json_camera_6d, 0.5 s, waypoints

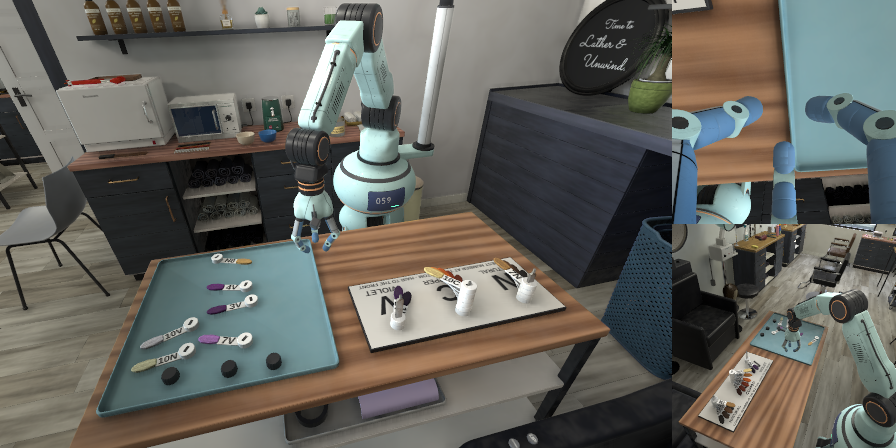R -50 50 804, 3 85 53, -92 -19 35, 37, tips 0 -27 146, 23 13 146, -23 13 147. Base. Camera 567, -3 -85 -53
{"arm": {"position": [-0.050, 0.050, 0.804], "rotation": [-0.396, 0.498, -0.772, -0.918, -0.186, 0.351], "gripper": 0.037, "thumb": [0.000, -0.027, 0.146], "index": [0.023, 0.013, 0.146], "middle": [-0.023, 0.013, 0.147]}, "base": [0.000, 0.000, 0.000]}

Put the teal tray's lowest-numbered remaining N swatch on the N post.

{"arm": {"position": [-0.240, 0.056, 0.863], "rotation": [-0.844, 0.302, -0.444, -0.536, -0.438, 0.721], "gripper": 0.037, "thumb": [0.000, -0.026, 0.146], "index": [0.023, 0.013, 0.146], "middle": [-0.023, 0.013, 0.146]}, "base": [0.000, 0.000, 0.000]}
